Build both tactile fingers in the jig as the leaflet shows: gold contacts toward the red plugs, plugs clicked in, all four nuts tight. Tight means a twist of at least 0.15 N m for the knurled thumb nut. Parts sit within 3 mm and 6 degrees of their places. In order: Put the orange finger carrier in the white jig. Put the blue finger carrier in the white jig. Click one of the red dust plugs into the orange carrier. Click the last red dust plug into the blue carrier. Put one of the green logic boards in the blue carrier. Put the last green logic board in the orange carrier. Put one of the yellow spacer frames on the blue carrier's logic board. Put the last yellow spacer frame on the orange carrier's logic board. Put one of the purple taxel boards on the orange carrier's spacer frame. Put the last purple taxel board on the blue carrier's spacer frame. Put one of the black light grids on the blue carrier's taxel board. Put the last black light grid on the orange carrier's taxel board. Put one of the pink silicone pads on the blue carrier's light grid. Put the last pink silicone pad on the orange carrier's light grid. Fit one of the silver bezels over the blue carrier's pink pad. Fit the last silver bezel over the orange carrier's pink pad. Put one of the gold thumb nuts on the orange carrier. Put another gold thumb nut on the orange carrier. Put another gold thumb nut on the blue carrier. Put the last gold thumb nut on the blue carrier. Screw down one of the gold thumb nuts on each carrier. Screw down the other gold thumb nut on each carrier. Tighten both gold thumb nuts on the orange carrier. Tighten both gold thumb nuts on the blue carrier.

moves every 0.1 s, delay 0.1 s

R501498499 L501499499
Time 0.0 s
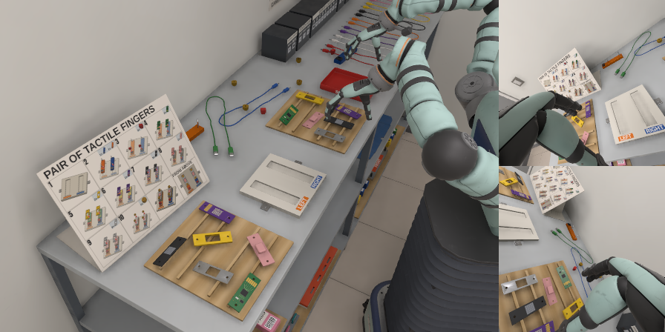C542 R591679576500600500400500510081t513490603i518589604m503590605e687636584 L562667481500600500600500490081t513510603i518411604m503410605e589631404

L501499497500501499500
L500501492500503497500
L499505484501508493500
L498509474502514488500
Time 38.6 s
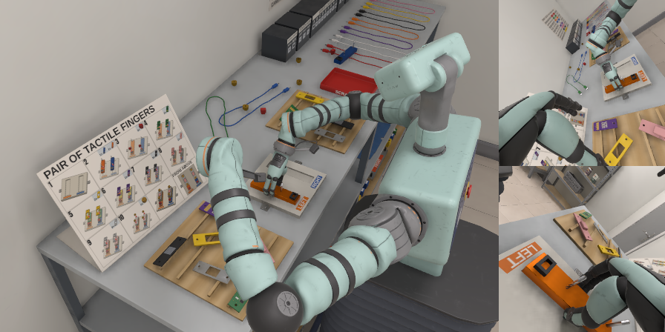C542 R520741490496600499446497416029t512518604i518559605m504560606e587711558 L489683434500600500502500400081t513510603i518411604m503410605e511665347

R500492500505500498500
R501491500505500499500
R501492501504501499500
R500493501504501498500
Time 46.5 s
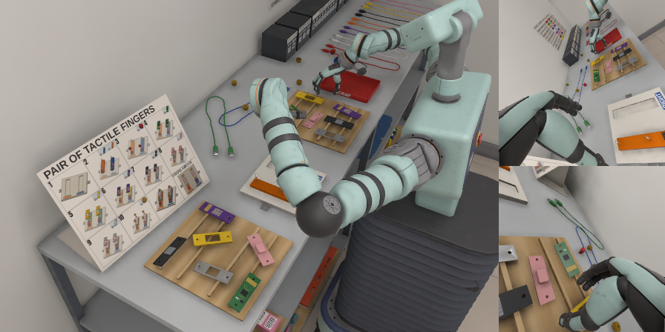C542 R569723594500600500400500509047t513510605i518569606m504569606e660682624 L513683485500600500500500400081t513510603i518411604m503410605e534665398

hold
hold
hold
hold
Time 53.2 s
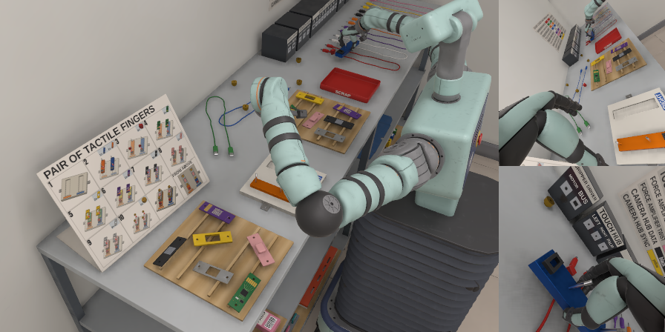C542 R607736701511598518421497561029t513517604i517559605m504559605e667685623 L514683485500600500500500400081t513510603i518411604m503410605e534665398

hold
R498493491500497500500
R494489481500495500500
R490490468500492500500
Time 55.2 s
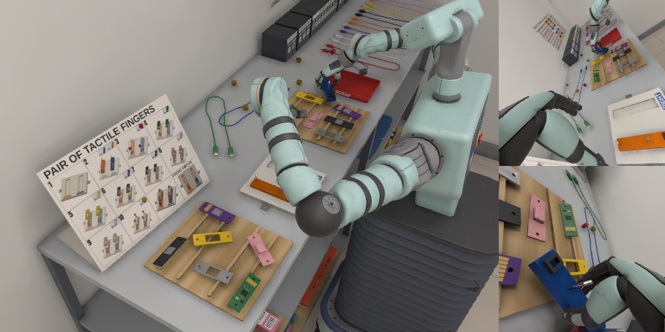C542 R572734613500598521401503485029t513517604i517559605m503559605e667682623 L514683485500600500500500400081t513510603i518411604m503410605e534665398

R482498450500487500500
R483498450499487500500
R483497451500487499500
R483497451500487499500
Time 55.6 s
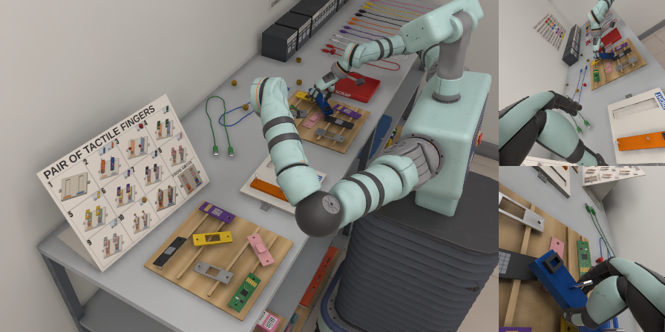C542 R564734592497598521406504466029t513517604i517559605m503559605e653691624 L514683485500600500500500400081t513510603i518411604m503410605e534665398

R483498450500487499500
R483498450500488500500
R482498451500488500500
R482498451500487499500
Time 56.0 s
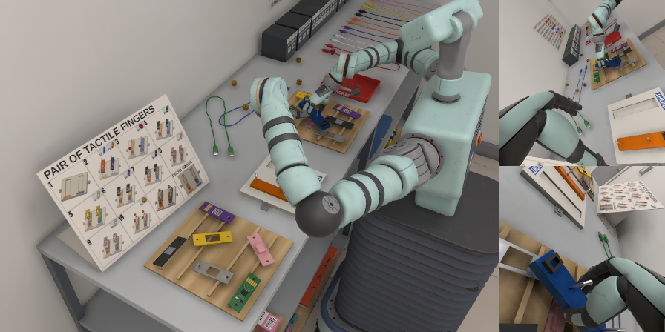C542 R555734570494598521414506449029t513517604i517559605m503559605e633698620 L514683485500600500500500400081t513510603i518411604m503410605e534665398

R483498451500487499500
R483497451500487500500
R484497451500487500500e458510476
R484498451499487500500
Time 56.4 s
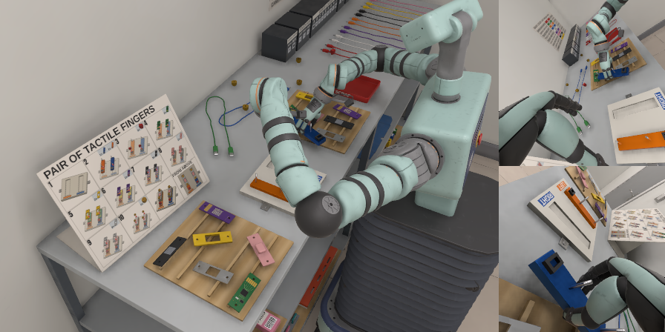C542 R547734548491597520426507433029t513517604i517559605m503559605e613702611 L513683485500600500500500400081t513510603i518411604m503410605e534665398

R483498452500488500500
R483497452500488500500
R483497452500487500500
R484498453500487500500
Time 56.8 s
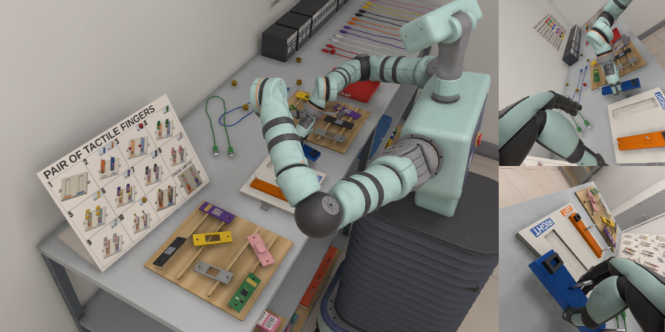C542 R538734527489597519441509420029t513517604i517559605m503559605e596702597 L513683485500600500500500400081t513510603i518411604m503410605e534665398

R485500456500488500500
R490506470499492501500
R495510486499496501500
R499507496
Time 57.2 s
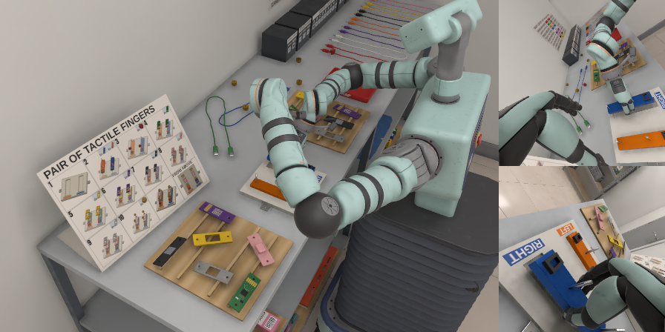C542 R533737513487597518452510413029t513517604i517559605m503559605e588704586 L513683485500600500500500400081t513510603i518411604m503410605e534665398

R501501500
hold
hold
hold
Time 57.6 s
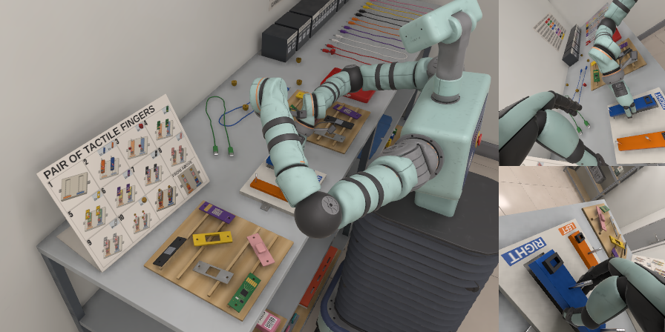C542 R533738513486597518452509413029t513517604i517559605m503559605e589704586 L514683485500600500500500400081t513510603i518411604m503410605e534665398

hold
R502498502
hold
R502498501
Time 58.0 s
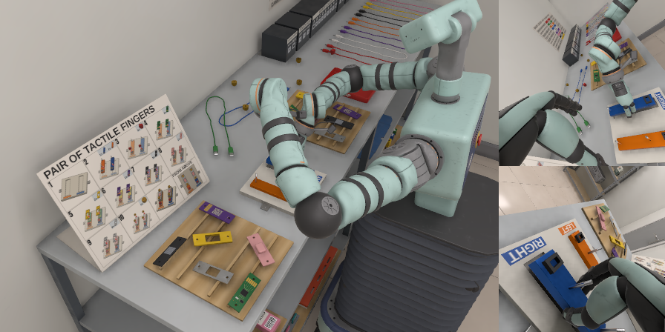C542 R533738513486598517451509413029t513517604i517559605m503559605e589704586 L513683485500600500500500400081t513510603i518411604m503410605e534665398

R502498501
hold
hold
R501501499e501506497
R501504499
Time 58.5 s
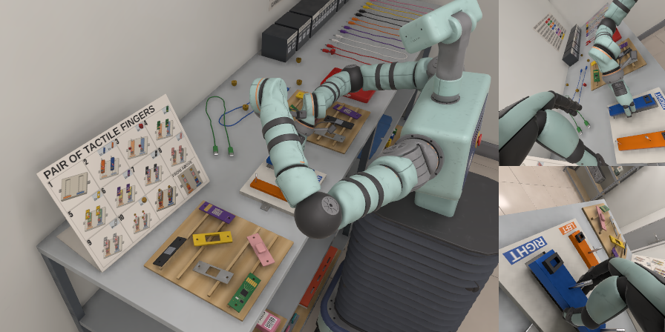C542 R533738513486598517451509413029t513517604i517559605m503559605e589705586 L513683485500600500500500400081t513510603i518411604m503410605e534665398

R501504499
R501503500501500501500
R502501500
hold
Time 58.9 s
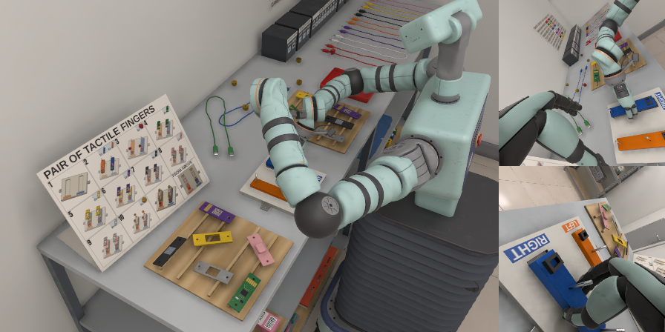C542 R533741513486597518451509413029t513517604i517559605m503559605e589707585 L513683485500600500500500400081t513510603i518411604m503410605e534665398

R503498500499500500500
R504498499499500499500
R503499499499500498500
R500499500499500498500
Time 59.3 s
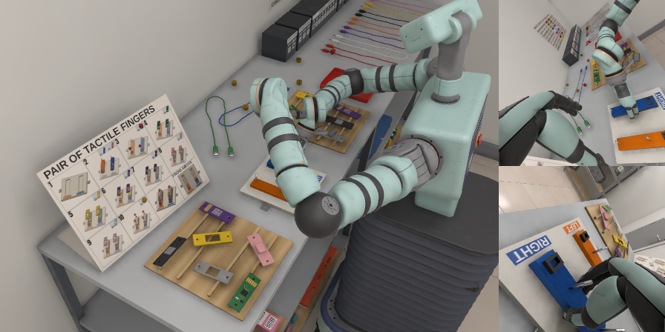C542 R534741513487598517452509413029t512517604i517558605m503559605e590707585 L513683485500600500500500400081t513510603i518411604m503410605e534665398

R499499499
R499499498499500500500
R501499500496500503500
R502500503493500505500
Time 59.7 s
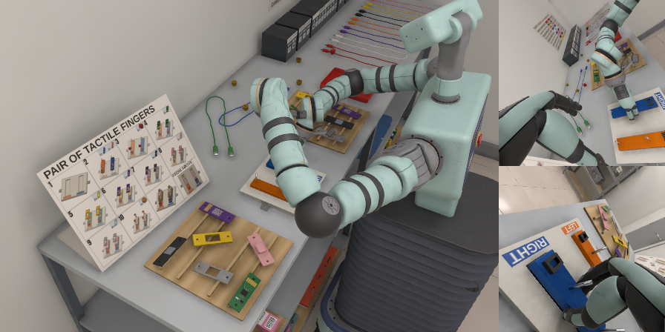C542 R533741512487598514451506413029t512517604i517558605m503559605e590708586 L513683485500600500500500400081t513510603i518411604m503410605e534665398

R503501503493500504500
R502501503495500503500
R502500502
hold
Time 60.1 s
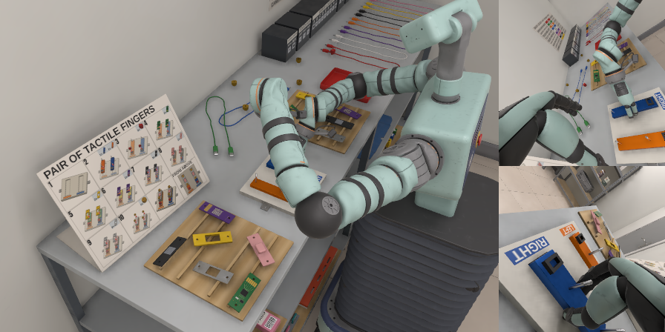C542 R533741513482598506452497413029t512517604i517558606m503559605e594713588 L514683485500600500500500400081t513510603i518411604m503410605e534665398

hold
R501500501t500508499i500495499m500497500 L501501501500497500500
Rt500501500i500500501m500499500 L500504502500493500500
Rt500499500i500501500m500501500 L498508502500489500500
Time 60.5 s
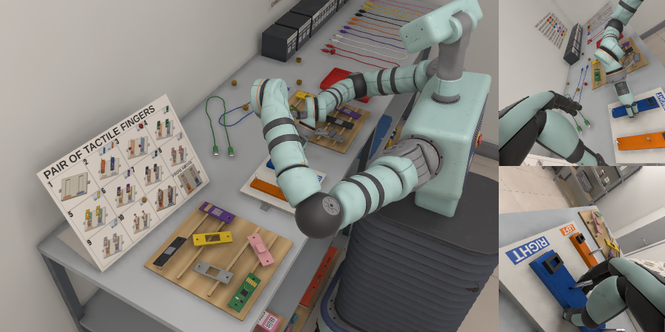C542 R533741513482598506452497413030t512517604i517559606m503560606e594712588 L513684485500600500505500400081t513510603i518411604m503410605e535665398

Rt500498500i500502500m500502500 L497511503500486500500
Rt500498500 L496512503500484501500
R501498501t500497500i500503500m500503500 L496512503500484501500
R501489501t500491500i500510499m500508499 L497513503500484500500
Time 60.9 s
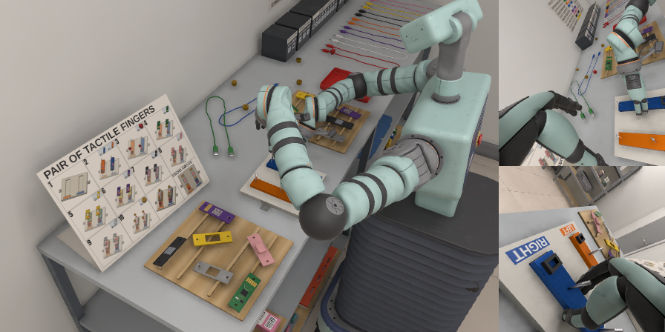C542 R533741513482598506452497413034t512515604i517561606m503562606e594712588 L511690486500600500528500404081t513510603i518411604m503410605e536664396

R502479502t500493500 L497513503500483500500
R505469509499503499500t500497500i500506500 L497512503500483500500
R510466519499505498500i500501500 L498511503500485500500
R516476533499507498500 L499508503500488501500
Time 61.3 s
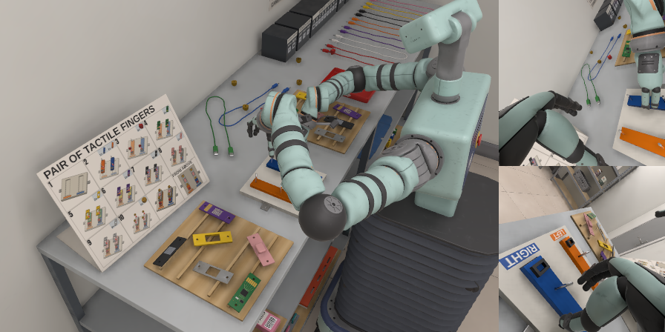C542 R535730517484598506448497415048t512509604i517570605m503569605e594705593 L509696488501600500551499414081t513510603i518411604m503410605e536664397

R519488543499508497500 L499505502500492501500
R521495548499508497500e532498533 L500502501500496501500
R522496549499509497500e537499531
R522496549499509497500 L502498500500500500500
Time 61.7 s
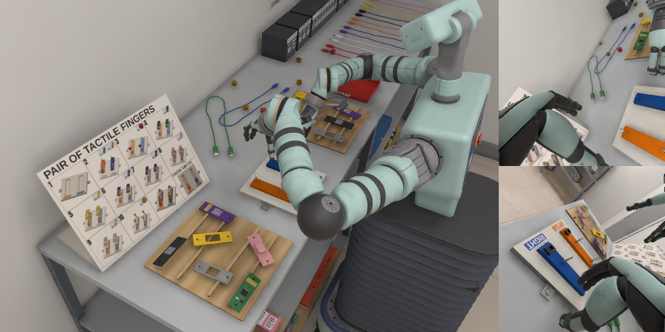C542 R544727537488599506437497422047t512510604i517569605m503569605e607703607 L508698488500600500558500418081t513510603i518411604m503410605e535665397

R521496548499508496500
R521496548498508496500
R521496549498509497500
R522497549499509497500
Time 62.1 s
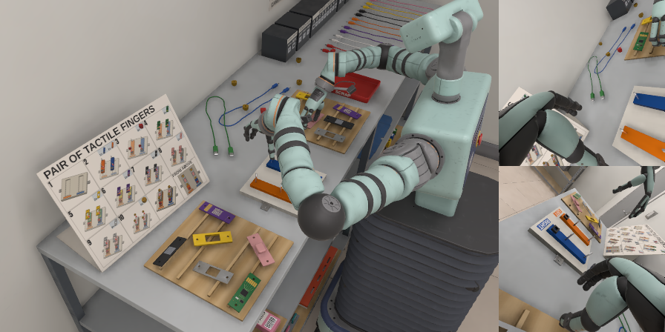C542 R553725558493600505428498431047t512510604i517569605m503569605e627698619 L508698488500600500558500418081t513510603i518411604m503410605e535665397

R522496549499509497500e544490515
R522496548498508497500
R521497548498508497500
R521496548498509497500
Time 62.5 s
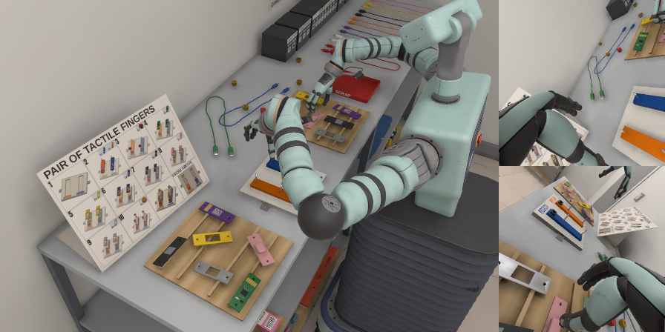C542 R563724579497600502420499440047t512510604i517569605m503569605e646693624 L509698488500600500558500418081t513510603i518411604m503410605e535665397

R520496546499508498500
R516497536499506498500
R511497524499505498500
R506498513
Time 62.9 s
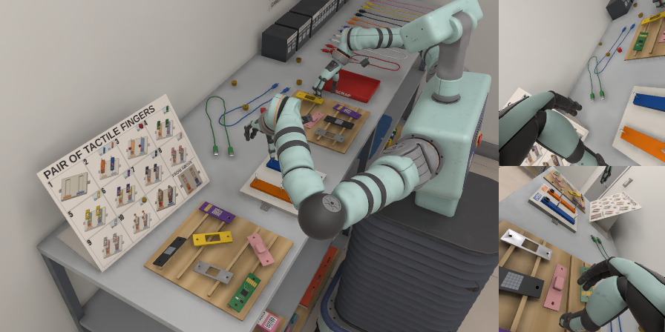C542 R570723595500600500414500449047t512510604i517569605m503569605e659686624 L509698488500600500558500418081t513510603i518411604m503410605e535665397

hold
hold
hold
hold
hold
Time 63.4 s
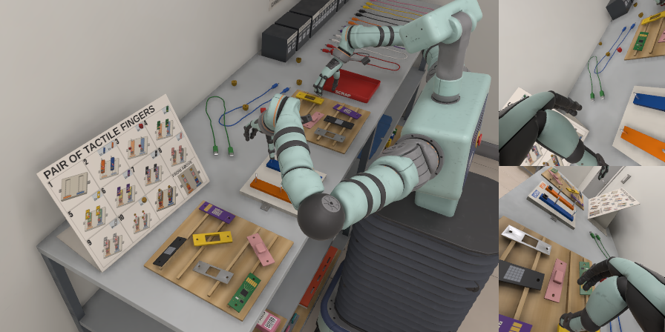C542 R570723596500600500414500449047t512510604i517569605m503569605e660686624 L509698488500600500558500418081t513510603i518411604m503410605e535665397

hold
R501499499
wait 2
B500499500
B500492500
B500481500
B500468501
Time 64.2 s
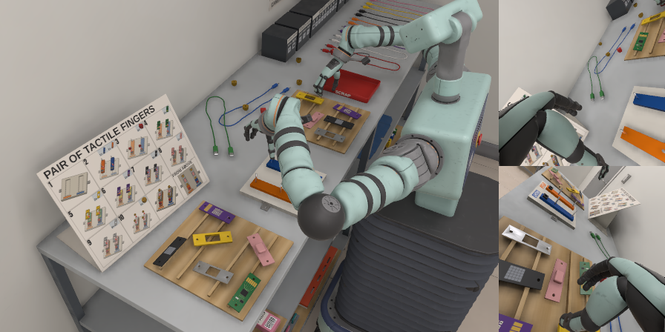C542 R571723597501600501414501449047t512510604i517569605m503569605e662686628 L509698489500600501558500418081t513510603i518411604m503410605e537665400

R504500505 B500455501
B500446501
B500441501
B500440501
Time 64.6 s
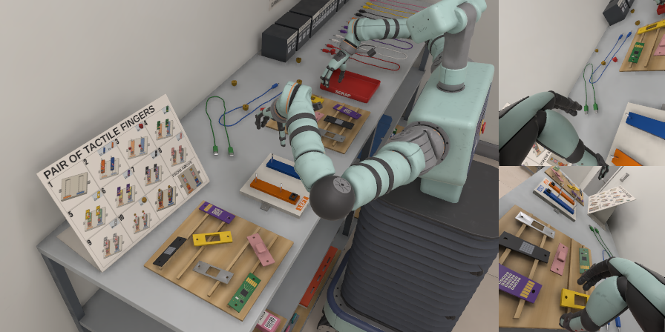C542 R581723616500600500414500449047t512510604i517569605m503569605e673686647 L520698508500600500558500418081t513510603i518411604m503410605e548665420

B500441501
B499446501
B499455501
B500465501
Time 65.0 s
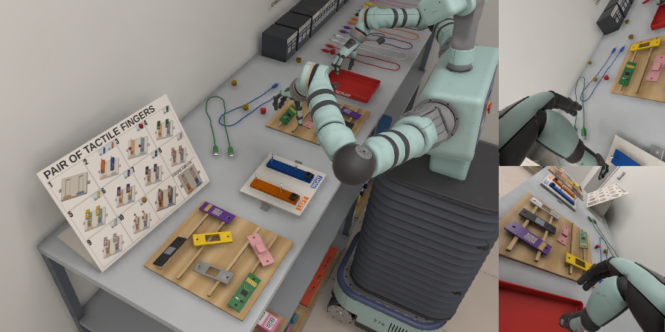C542 R594723637500600500414500449047t512510604i517569605m503569605e684686667 L533698530500600500558500419081t513510603i518411604m503410605e561665439

B500478500
hold
hold
hold
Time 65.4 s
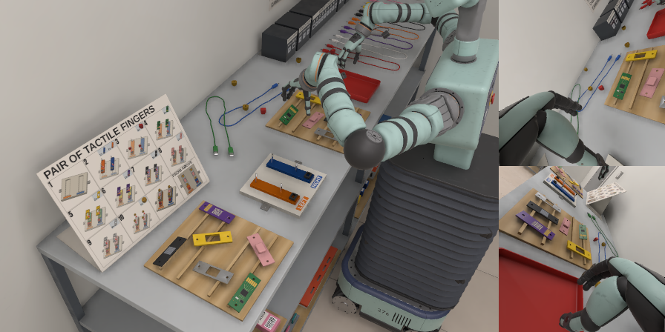C542 R597723644500600500414500449047t512510604i517569605m503569605e686686672 L537698536500600500558500419081t513510603i518411604m503410605e564665444

hold
hold
hold
hold
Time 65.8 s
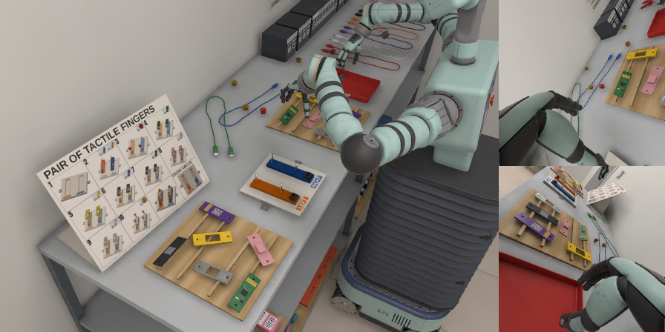C542 R597723643500600500414500449047t512510604i517569605m503569605e687686672 L536698535500600500558500419081t513510603i518411604m503410605e564665444

hold
hold
Lm500501500
Li498500500m500516499
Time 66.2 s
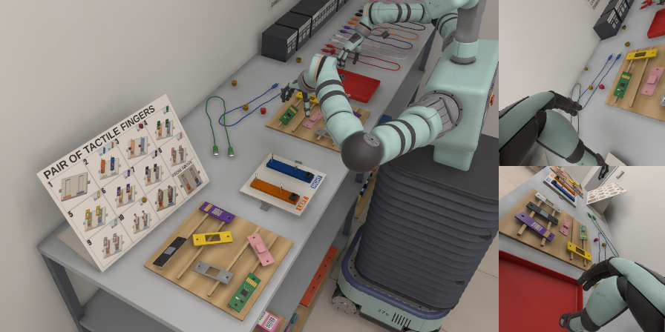C542 R597723643500600500414500449047t512510604i517569605m503569605e687686672 L536698535500600500558500419081t513510603i518411604m503410605e564665444

Li497500500m500537488
Li496500500m501548468
Li497500500m502537463
Li498500500m501517472
